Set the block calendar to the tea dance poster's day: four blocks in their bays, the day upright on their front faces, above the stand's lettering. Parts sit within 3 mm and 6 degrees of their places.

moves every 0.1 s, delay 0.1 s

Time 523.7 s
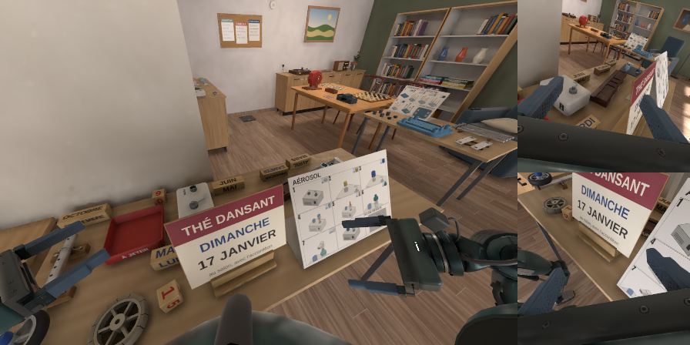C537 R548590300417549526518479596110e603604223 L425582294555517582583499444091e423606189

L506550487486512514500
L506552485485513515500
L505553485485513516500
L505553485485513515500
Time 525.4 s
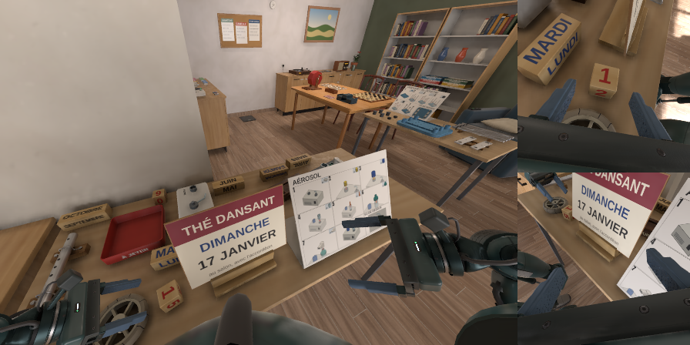C537 R548590300417549526518479596110e603604223 L434627285562564546560500420073e412600187

L516525509e512512508
L515524510
L514520510
L513516508
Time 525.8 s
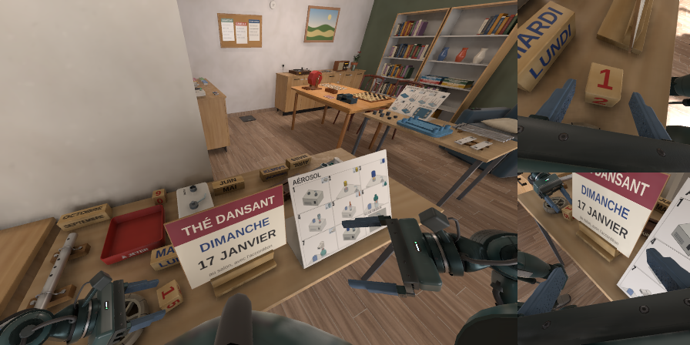C537 R548590300417549526518479596110e603604223 L440638289562564545559500419073e416605191

L510512506
L506508504
hold
hold
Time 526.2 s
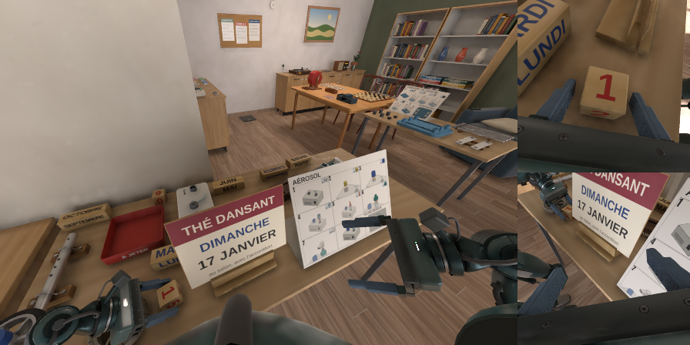C537 R548590300417549526518479596110e603604223 L444642292562564545559500419073e418606193

L500500500
hold
L500500500500500501460
L500500500500500501460
L500500500500500500460
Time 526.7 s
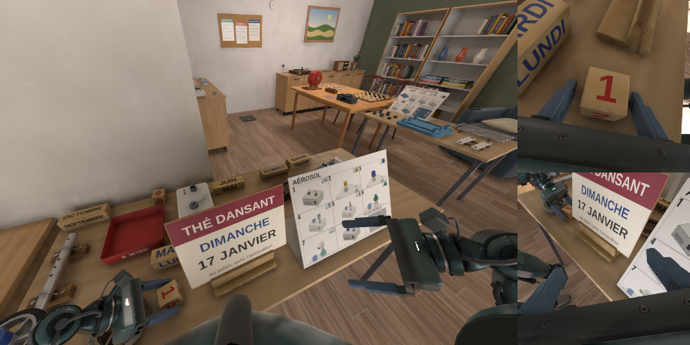C537 R548590300417549526518479596110e603604223 L444642292561565545559501419062e418606193

L500500500500500499460
L500500500500500500460
L500500500500500500490
R499500500500499500463 L500499500500500500490
